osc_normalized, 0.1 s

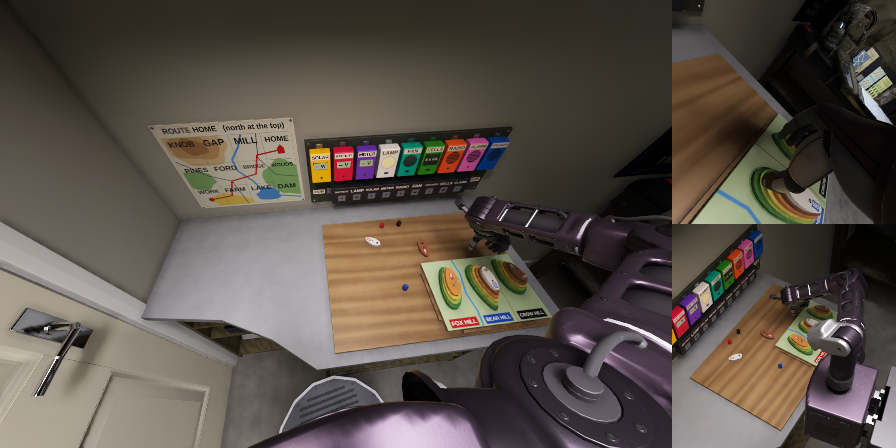R 361 -549 126, 0 1 -100, -9 -100 -1, 45, tips 12 10 104, 18 68 106, 3 68 106, -11 69 102, -23 70 92. Base. Head -17 50. Camera 124 -27 680, 62 -19 -77, -29 -96 0

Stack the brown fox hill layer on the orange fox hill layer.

[0.096, 0.096, -0.020, -0.001, -0.001, -0.026, -0.12, 0.000, 0.000, 0.000, 0.000, 0.000, 0.000, 0.000, 0.000, 0.000, 0.000, 0.000, 0.000, 0.000, 0.000, 0.000, 0.000, 0.000, 0.000, 0.000, 0.000]
